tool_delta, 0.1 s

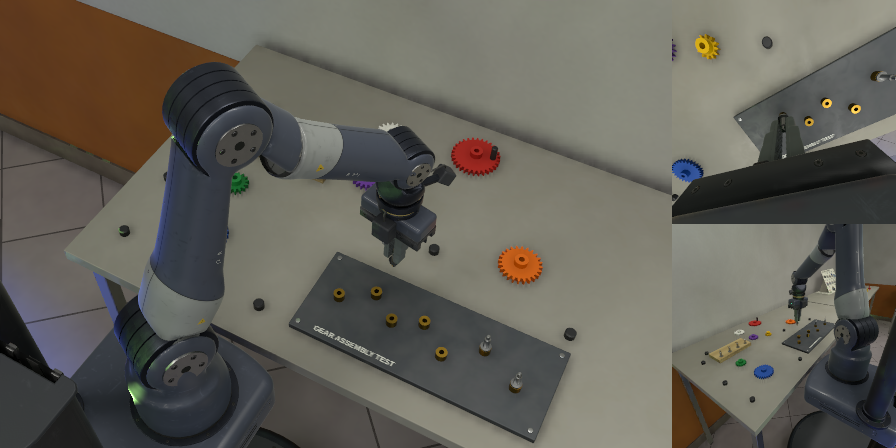R 94 1057 785, 0 100 2, 76 1 -65, 9. Base. Camera 1177, 0 78 62, 100 0 0

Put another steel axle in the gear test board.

R483550508499499503491 B500500500
